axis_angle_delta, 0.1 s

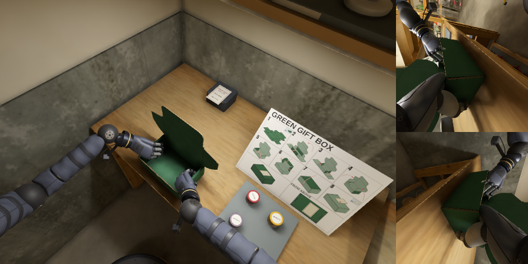R 539 -86 878, 62 -24 -74, 30 95 -6, 4, tips 15 38 123, 20 57 124, 4 57 125, -12 57 120, -27 59 109. L 608 121 880, 64 -20 -74, 30 95 0, 10, tips 13 -33 124, 21 -58 124, 4 -58 124, -13 -57 121, -27 -60 109. Base. Camera 242 -206 1714, 53 20 -83, 40 -92 3

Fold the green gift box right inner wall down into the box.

right position: 0.0 0.0 -0.3; rotation: -0.90 -0.42 -0.10 0.7; gripper: 0.0; thumb: 0.3 2.6 -1.2; index: 0.0 -1.2 -0.5; middle: 0.0 -0.8 -0.4; ring: 0.0 -0.1 0.0; little: 0.0 0.1 0.0
left position: 0.0 0.0 0.7; rotation: -0.68 -0.23 -0.70 0.1; gripper: 2.2; thumb: 0.1 0.8 0.0; index: 0.0 -1.0 0.0; middle: 0.0 -0.9 0.0; ring: 0.0 -0.9 0.0; little: 0.0 -0.9 0.1
base: 0.0 0.0 0.0
